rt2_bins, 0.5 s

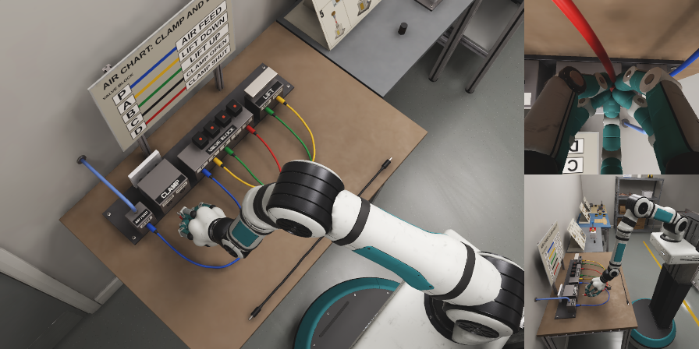R 660 176 920, 69 8 -72, 51 65 57, 5, tips 0 -12 146, 15 -1 146, 5 6 144, -6 9 144, -8 -3 144. Base. Camera 240 367 2264, 25 -28 -93, -75 -66 0

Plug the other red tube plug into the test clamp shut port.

0 144 126 119 128 133 108 255 128 126 130 131 127 130 129 130 130 127 129 129 124 127 130 128 128 128
